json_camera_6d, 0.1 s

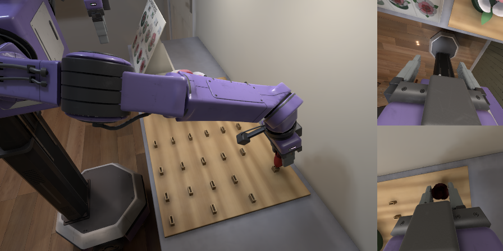R 259 80 583, 37 58 72, 27 68 -68, 40. L -304 -327 755, 1 71 71, 30 67 -68, 94. Base. Camera 557, -1 -71 -71
{"right": {"position": [0.259, 0.080, 0.583], "rotation": [0.889, -0.447, -0.099, 0.267, 0.680, -0.682], "gripper": 0.040}, "left": {"position": [-0.304, -0.327, 0.755], "rotation": [0.953, -0.222, 0.206, 0.302, 0.672, -0.676], "gripper": 0.094}, "base": [0.000, 0.000, 0.000]}

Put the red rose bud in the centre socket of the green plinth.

{"right": {"position": [0.259, 0.081, 0.583], "rotation": [0.890, -0.446, -0.097, 0.267, 0.681, -0.682], "gripper": 0.036}, "left": {"position": [-0.304, -0.328, 0.755], "rotation": [0.953, -0.222, 0.205, 0.302, 0.672, -0.676], "gripper": 0.094}, "base": [0.000, 0.000, 0.000]}
